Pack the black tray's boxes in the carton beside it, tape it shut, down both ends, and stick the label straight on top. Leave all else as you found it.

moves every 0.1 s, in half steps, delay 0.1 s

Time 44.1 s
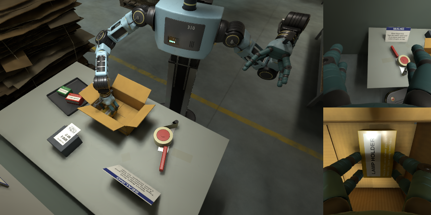C552 R425713411499600499416500554049t519468630i519533631m481533631r481467631e420645487 L593600367448552433419494558112t519566631i519434631m481434631r481566631e643641425

hold
R499500501500500500500
hold
hold
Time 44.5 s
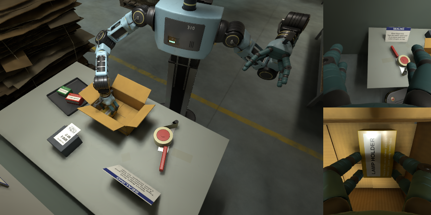C552 R425713411499600498416500554049t519468630i519533631m481533631r481468631e420644487 L592600367448553433419494558112t519566631i519434631m481434631r481566631e643641425

hold
R499500501500500500500
hold
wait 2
Rt500508499i500486498m500486498r500514498
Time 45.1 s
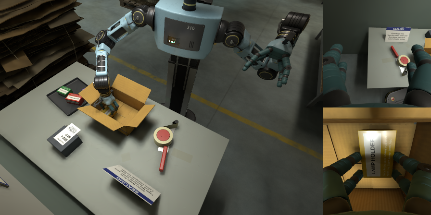C552 R425713411499600498416500554049t519468630i519533631m481533631r481467631e420644487 L592600367448553433419494558112t519566631i519434631m481434631r481566631e643640425

Rt500502500i500496500m500496500r500504500
Rt500499500i500501500m500501500r500499500
Rt500497500i500503500m500503500r500497500
Rt500495500i500505500m500505500r500495500
Rt500492500i500507500m500507500r500492500
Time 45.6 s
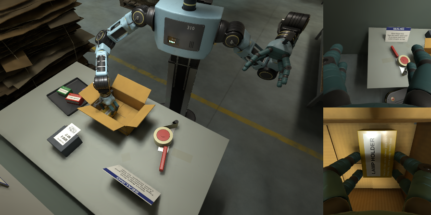C552 R425713411499600498416500554055t519465631i519536631m481536631r481465631e420644487 L592600367448553433419494558112t519566631i519434631m481434631r481566631e643640425

Rt500494500i500505500m500505500r500494500
Rt500497500r500497500
hold
hold
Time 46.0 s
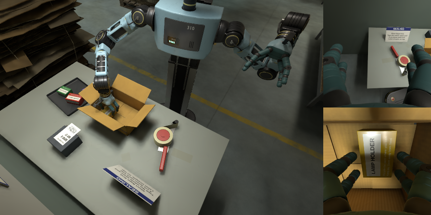C552 R425713411499600499416500554066t519459631i519541631m481541631r481459631e420644487 L592600367448553433419494558112t519566631i519434631m481434631r481566631e643640425

hold
hold
R500500503501500499500
R499498501503500497500
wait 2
R501500501
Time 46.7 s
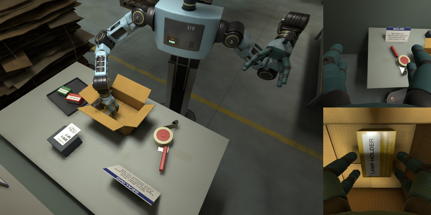C552 R425713411500600500416500554066t519459631i519541631m481541631r481459631e420645487 L592600367448553433419494558112t519566631i519434631m481434631r481566631e643640425

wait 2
R499480501t500493500i500507500m500507500r500493500
R497456500500504500500
R491418503500516500500
R483388505500530500500
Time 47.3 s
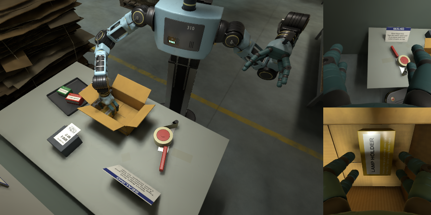C552 R425709411500600500417500555078t519453631i519546631m481546631r481454631e419643487 L592600367448553433419494558112t519566631i519434631m481434631r481566631e643641425

R457368511499546499500
R433364518499558501500
R408380526500566503500
R389398533503570506500
